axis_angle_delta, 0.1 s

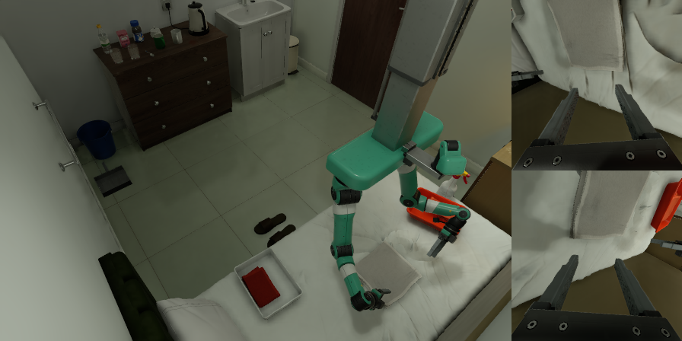R 330 -191 601, 13 71 -69, -17 70 69, 60. L 330 168 601, 10 -71 -70, 17 70 -69, 60. Base. Camera 466 -961 2087, -55 38 -74, 59 81 -2

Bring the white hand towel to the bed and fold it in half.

right position: -0.3 0.0 1.3; rotation: 0.20 -0.73 -0.65 2.7
left position: -0.3 0.0 1.2; rotation: -0.62 -0.64 0.46 1.1
base: 0.0 0.0 0.0
